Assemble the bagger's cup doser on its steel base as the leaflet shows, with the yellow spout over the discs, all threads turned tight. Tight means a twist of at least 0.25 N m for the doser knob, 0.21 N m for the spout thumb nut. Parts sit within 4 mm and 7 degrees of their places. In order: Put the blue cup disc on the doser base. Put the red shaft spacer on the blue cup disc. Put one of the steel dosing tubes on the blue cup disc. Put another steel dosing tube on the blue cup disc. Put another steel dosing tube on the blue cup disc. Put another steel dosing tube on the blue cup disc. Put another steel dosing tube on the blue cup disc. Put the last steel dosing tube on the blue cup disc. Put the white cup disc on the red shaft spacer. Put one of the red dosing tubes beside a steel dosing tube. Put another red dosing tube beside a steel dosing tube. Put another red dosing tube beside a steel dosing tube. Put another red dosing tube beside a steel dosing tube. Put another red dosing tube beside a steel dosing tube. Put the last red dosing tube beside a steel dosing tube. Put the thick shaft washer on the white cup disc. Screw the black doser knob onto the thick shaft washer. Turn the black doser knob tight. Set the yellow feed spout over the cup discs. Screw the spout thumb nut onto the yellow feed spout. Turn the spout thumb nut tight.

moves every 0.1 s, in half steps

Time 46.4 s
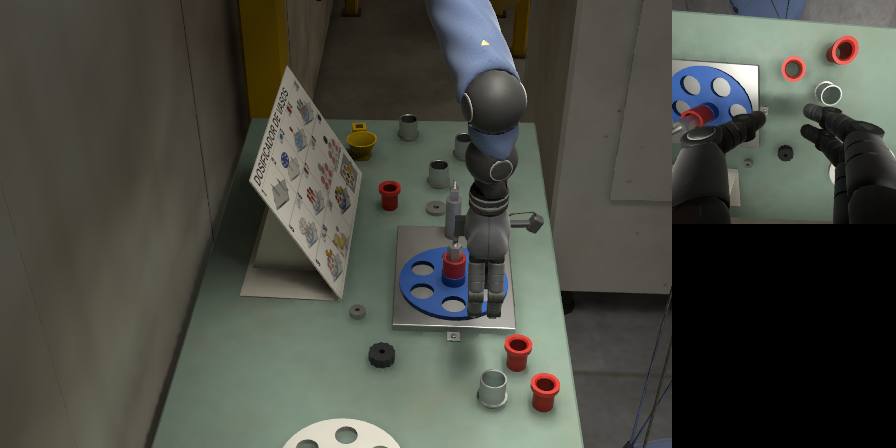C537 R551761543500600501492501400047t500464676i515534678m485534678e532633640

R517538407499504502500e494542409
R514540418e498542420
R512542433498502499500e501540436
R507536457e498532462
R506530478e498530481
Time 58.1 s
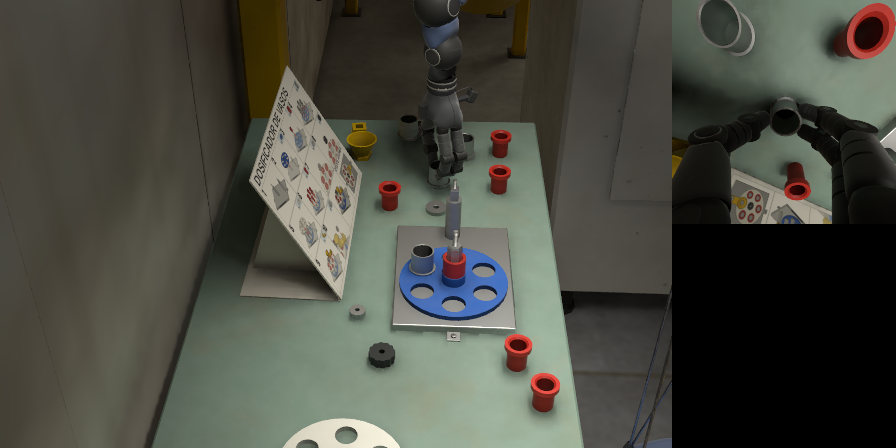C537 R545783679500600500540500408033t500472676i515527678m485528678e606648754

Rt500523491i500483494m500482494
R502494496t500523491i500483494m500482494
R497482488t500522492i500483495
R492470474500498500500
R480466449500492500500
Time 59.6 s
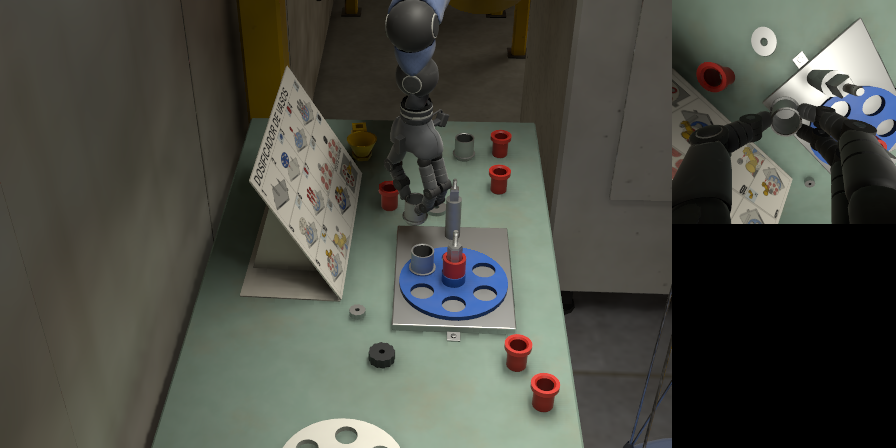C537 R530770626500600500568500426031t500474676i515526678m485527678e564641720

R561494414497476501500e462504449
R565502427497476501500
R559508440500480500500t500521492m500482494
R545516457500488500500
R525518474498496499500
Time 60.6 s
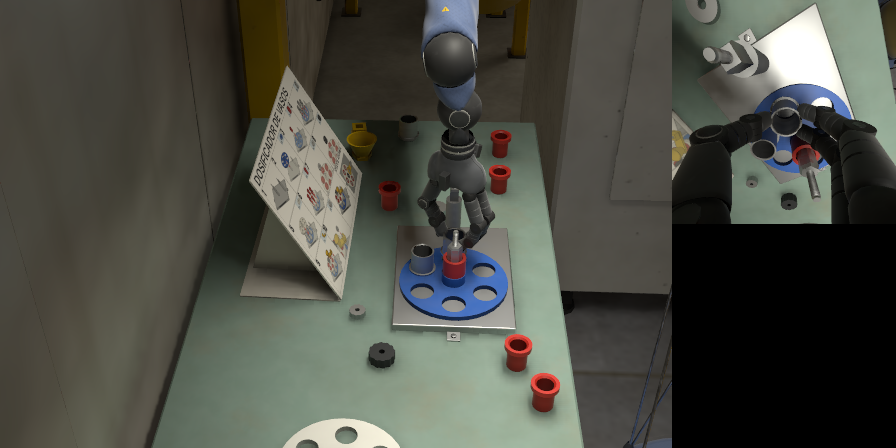C537 R546776607500600499580500440031t500474676i515526678m485527678e553646706

hold
R501496498
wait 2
R501498498
R500498500501500498500
R500502500
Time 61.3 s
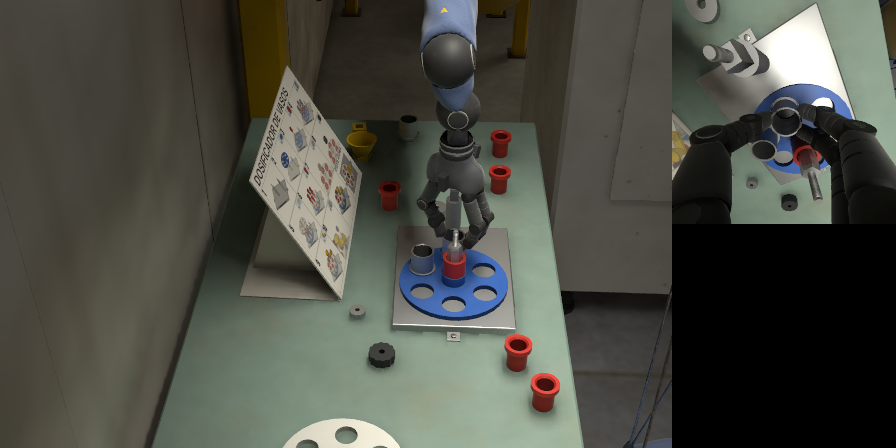C537 R545776607501600499580499440031t500474676i515526678m485527678e553647706

R501504498
R504506497
R504506497
R501506498
R501504498
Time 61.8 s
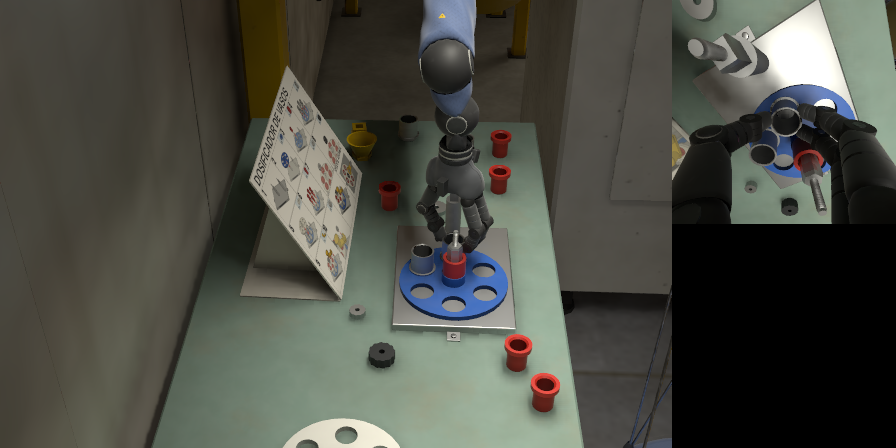C537 R545779607501600499580499440031t500474676i515526678m485527678e553648706

R503502499
R503502499
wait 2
Rt500516495i500487496m500486496
Rt500506499i500495499m500495499
R501498498500502500500t500499500i500501500m500501500
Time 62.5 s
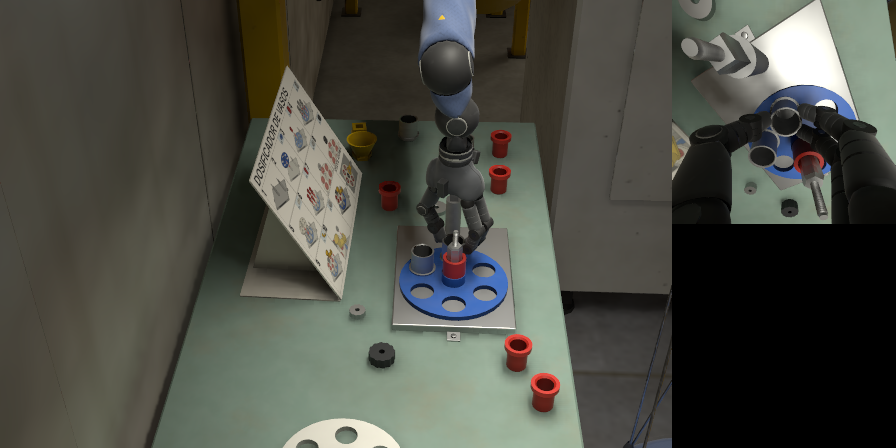C537 R545779607501600499580499440032t500473676i515527678m485528678e553649706

Rt500498500i500502500m500502500
Rt500497500i500503500m500503500
R504496497502502501500t500496500i500504500m500504500
R504478497502500501500
R503458499500496500500t500497500
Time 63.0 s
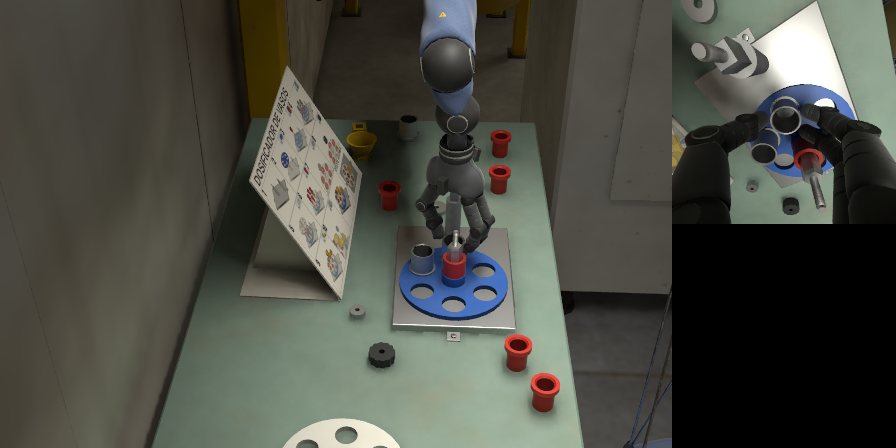C537 R545776607500600500580500440042t500468676i515532678m485532678e553648706

R502434505500498500500t500498500
R505416518500502500500t500498500i500501500e521442530
R507416541500504500500
R510426562500506500500
R515448582501506498500
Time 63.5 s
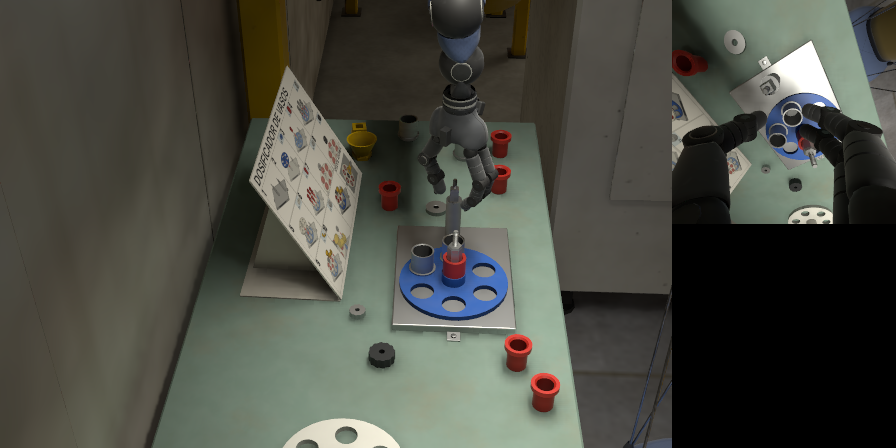C537 R547757619500600499578500438045t500466676i515533678m485533678e562635717

R514464593501506498500
R517482596500508500500e584492584
R519490600502508501500
R524498600503506499500
R522504599503506499500
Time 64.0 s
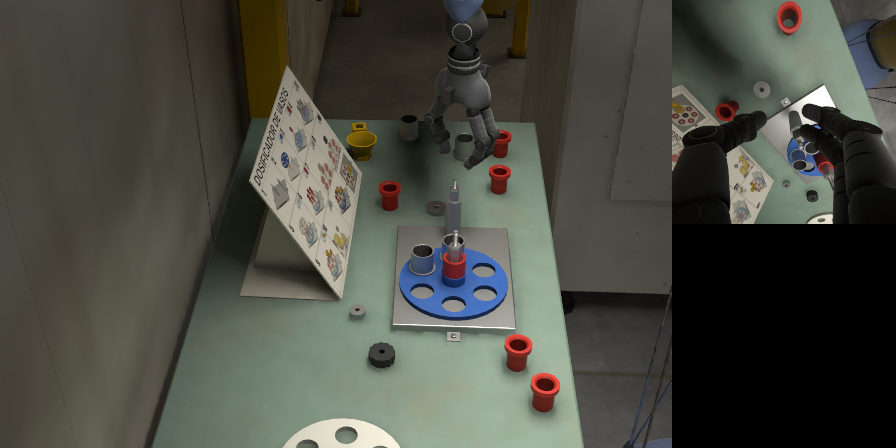C537 R552754646500600499574500433045t500466676i515533678m485533678e585633740

R523512597503508499500e597518572
R523516597502508501500e598516564
R523520597502508501500e602522561
R521522596502508501500e599524553
R519526595502508501500e599524549
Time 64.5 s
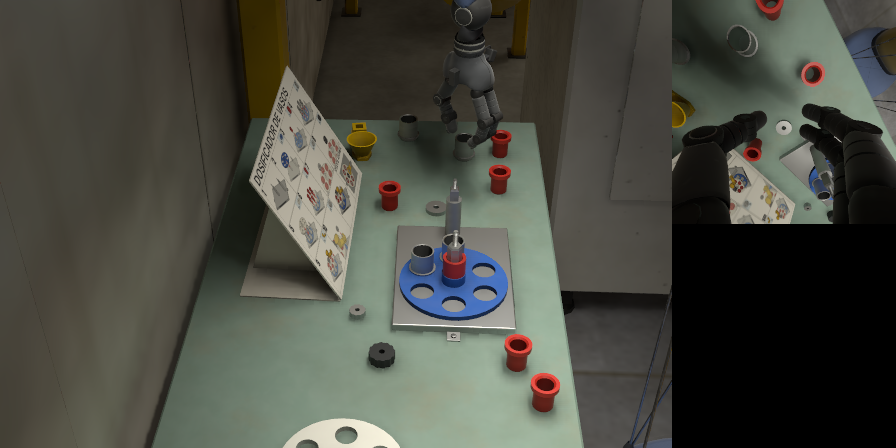C537 R557760674500600500569500428045t500466676i515533678m485533678e612639757

R518526594502508501500e592524539
R515532595502508501500e587524532
R512534592502508501500e583522530
R509534584502508501500e568518521
R510534573502506501500
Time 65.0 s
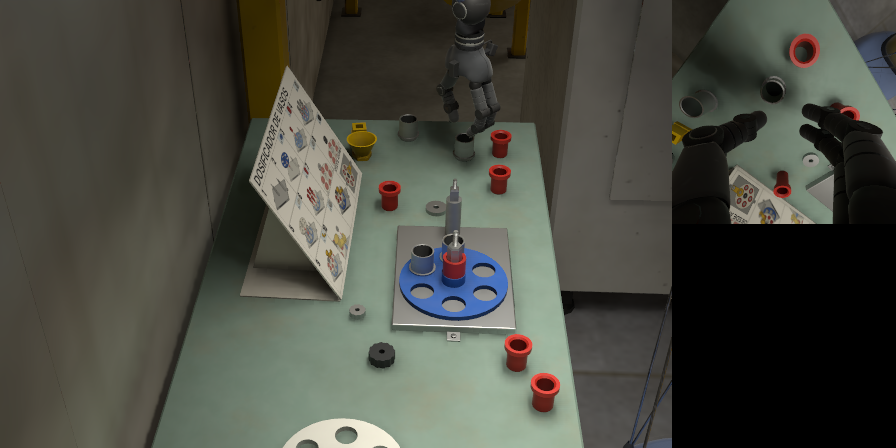C537 R560769699500600500563500423045t500466676i515533678m485533678e634644765

R506530549502504501500
R504522529
R502514510
R502510501
R503506499
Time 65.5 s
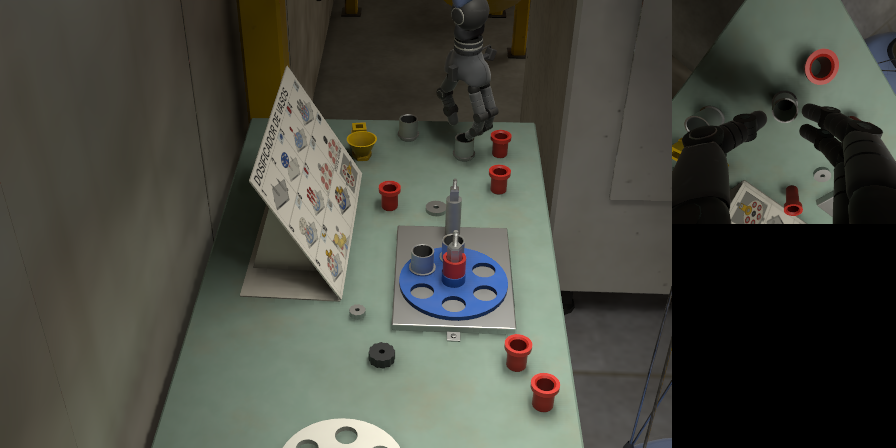C537 R561775705500600500562500422045t500466676i515533678m485533678e639646766

R503504499
hold
hold
R502496496
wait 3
R503510499t500498500i500502500m500502500
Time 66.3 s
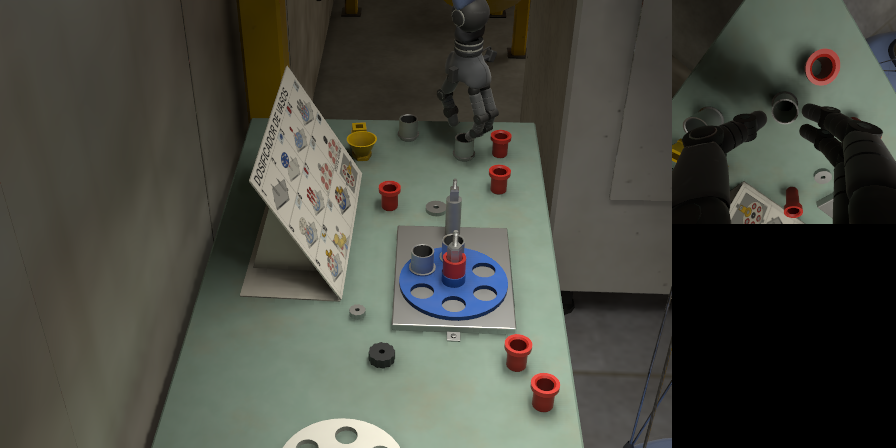C537 R561776705500600500563500422045t500466676i515533678m485533678e639646766

R504522500
R504526500i500502500
R503522499
R501516498
R502510496
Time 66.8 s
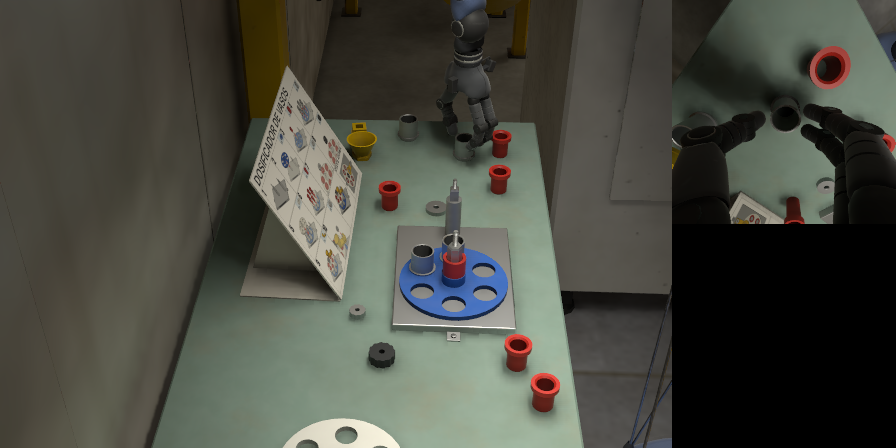C537 R561782705500600500563500422048t500464676i515535678m485535678e636648766

R504504497
hold
hold
hold
Rt500508500i500492500m500491500
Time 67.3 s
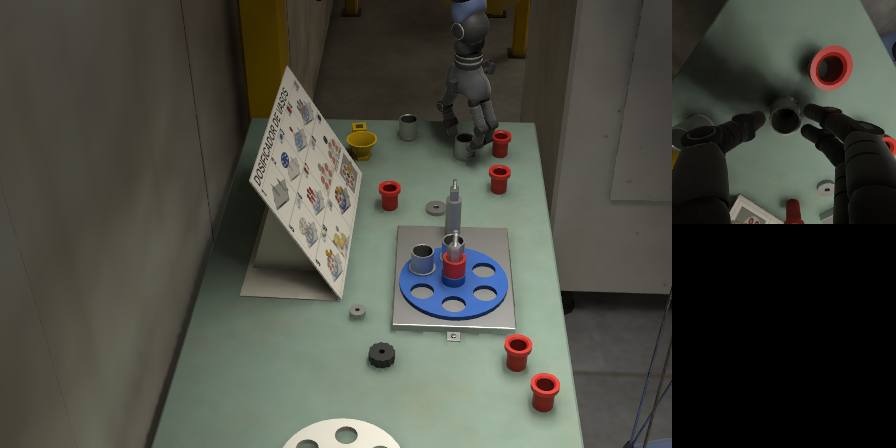C537 R561783705500600500563500422048t500464676i515535678m485535678e636648766

Rt500502500i500498500m500498500
Rt500511497i500492498m500491498
Rt500505500i500495500m500495500
hold
Rt500503500i500497500m500497500
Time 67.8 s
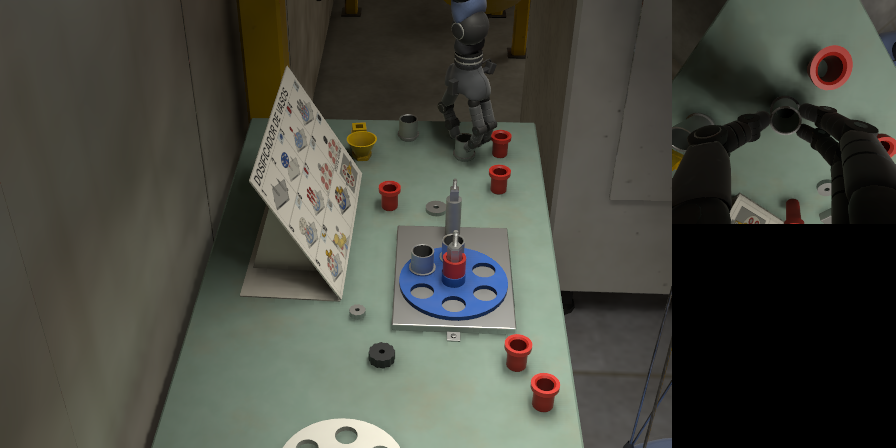C537 R561783705500600500563500422035t500471677i515528678m485528678e636648766

Rt500514495i500490497m500490496
Rt500523490i500483493m500482493
R501490494t500524490i500482493
R499474484t500525490i500480493m500480493
R492462461i500480494
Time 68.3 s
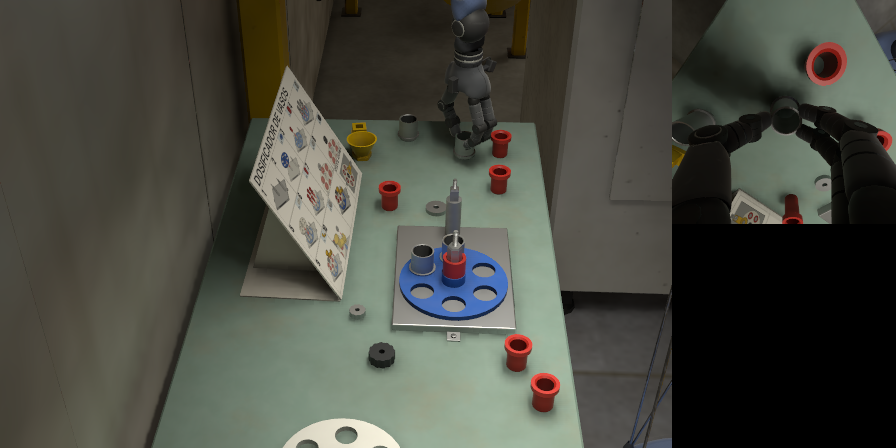C537 R561780703500600500562500422031t500473675i515527677m485527677e636648766

R482458434500496500500
R476458416500494500500
R470458409500494500500
R467460405498494499500
R465462406499494497500
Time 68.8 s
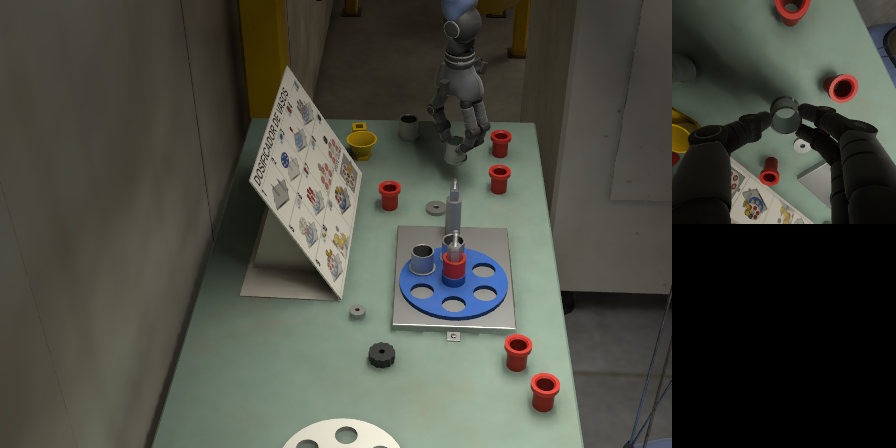C537 R552770680500600500566500425031t500473675i515527677m485526677e618645760

R462464407500494500500e405468453
R457464409500494500500e407464449
R454464410500494500500e412472448
R454468410500494500500e414482442
R452470409500494500500e416484439
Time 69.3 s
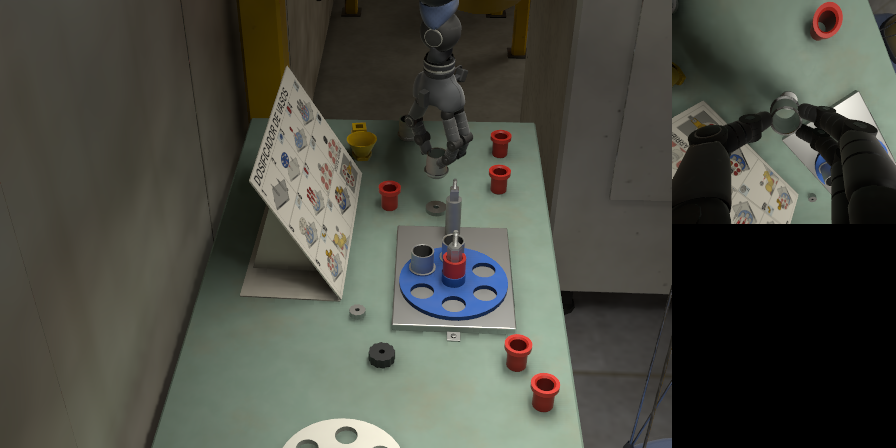C537 R540762655500600501571501429031t500473675i515527677m485526677e591637745

R452472409500496500500e422490439
R456472406497494501500e427484435
R459476403497494501500
R464478403500494500500
R472482400500494500500
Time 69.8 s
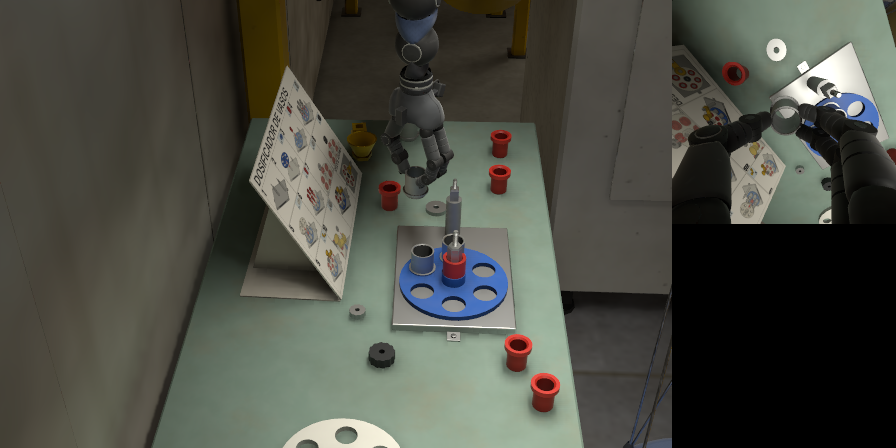C537 R528756629500600500574500433031t500473675i515527677m485526677e569633725

R480486396499494502500e438492425
R490490394499494502500
R498496395499494502500
R505504394500494500500
R513516398500494500500e449518416
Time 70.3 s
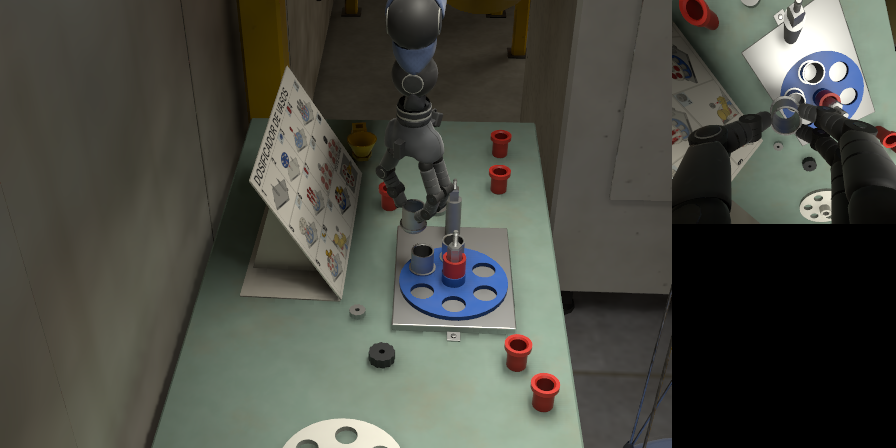C537 R526756601500600500578500437031t500473675i515527677m485526677e551633701

R515530401499494502500e454524419
R517546417499494502500e462534429
R516560439
R511558463498498499500
R506546483497498501500
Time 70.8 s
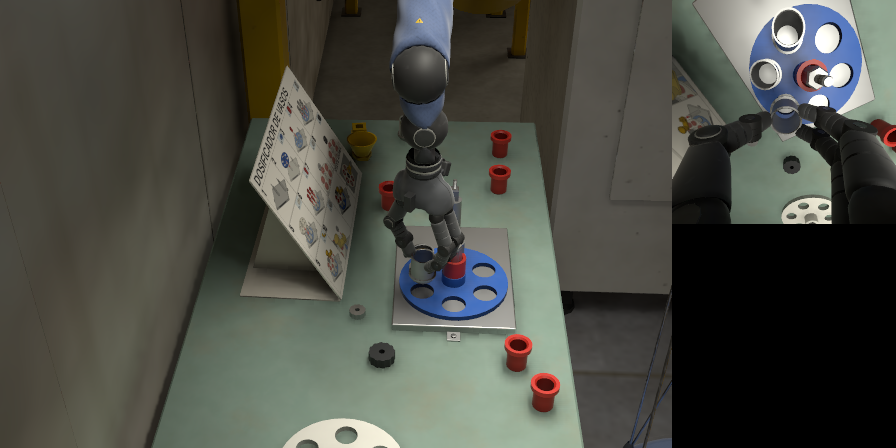C537 R529771584500600500580500440031t500473675i515527677m485526677e541642683

R504530495
R503518499
R503510499
R502504496
R502500496
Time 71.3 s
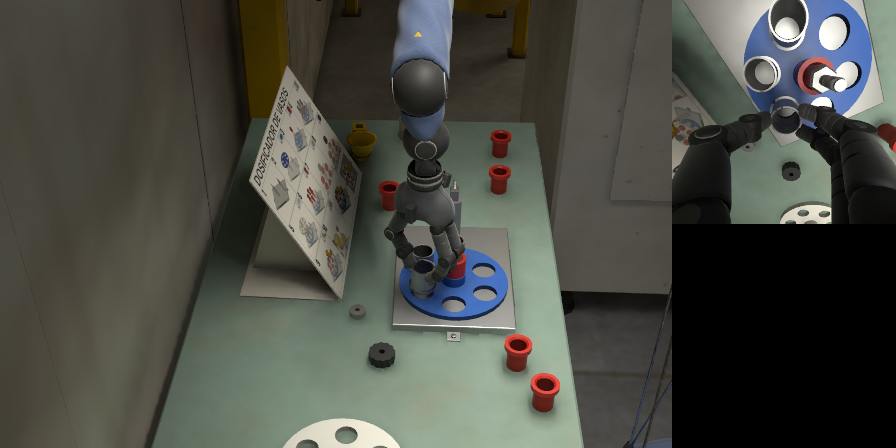C537 R529775583499600500580500441031t500473675i515527677m485526677e541646682

hold
hold
hold
R501496498503500499500
R499498497504500497500
R499500497
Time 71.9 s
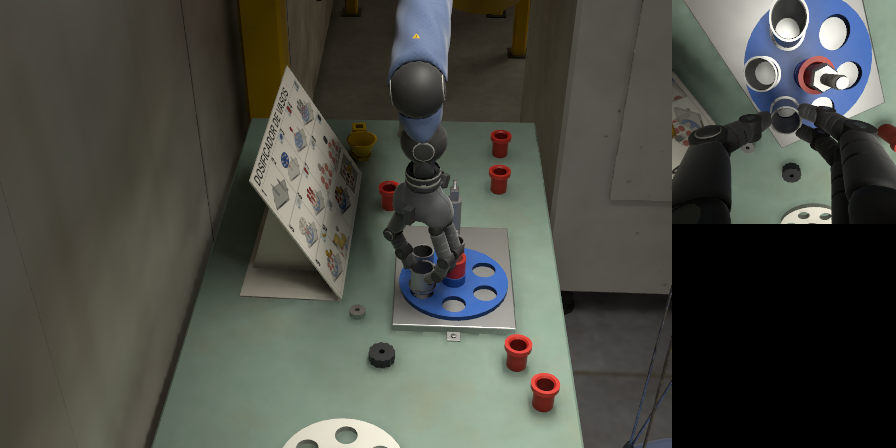C537 R529776583501600501580500441031t500473675i515527677m485526677e541646681

R501504498501500498500
R503506499
R503506499
R501506498
R502508496
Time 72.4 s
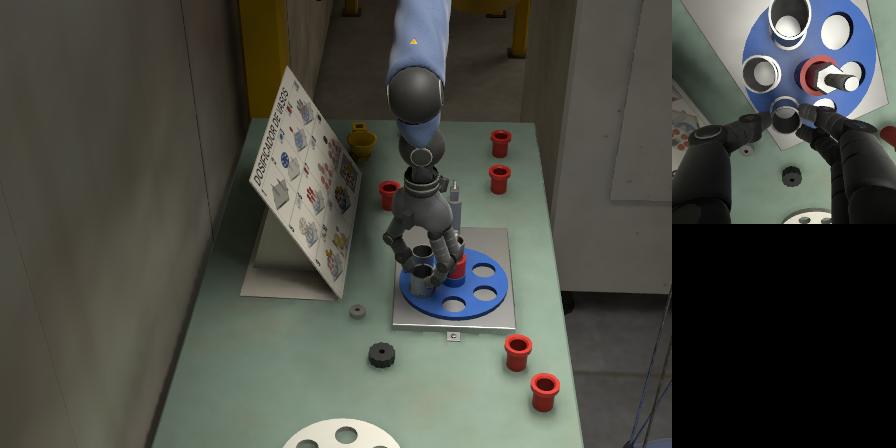C537 R529778583501600501580500441031t500473675i515527677m485526677e541648681

R504506497
R503504499
hold
hold
R501496498
hold
